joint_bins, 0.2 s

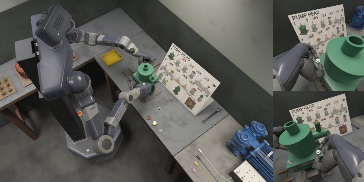R joints 80 60 -115 119 24 -32 96, 454 -115 173, 19 72 -67, 97 -26 0, 12, tips 17 28 106, 17 67 108, 6 43 74, -10 40 66, -21 39 59. L joints 39 41 -74 100 35 -58 57, 518 1 170, -1 -58 -81, -100 2 -1, 9, tips 20 -30 107, 18 -64 107, 6 -44 67, -10 -42 57, -22 -41 52. Torso joints 575. Base. Camera 186 -903 1466, 14 50 -86, 95 -31 -3

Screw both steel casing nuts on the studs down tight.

128 128 128 128 128 128 128 32 128 128 128 128 128 128 128 128 128 128 128 128 128 128 128 128 128 128 128 128 128 128 25 128 128 128 128 128 128 128 128 129 128 128 130 128 129 131 128 128 128 128
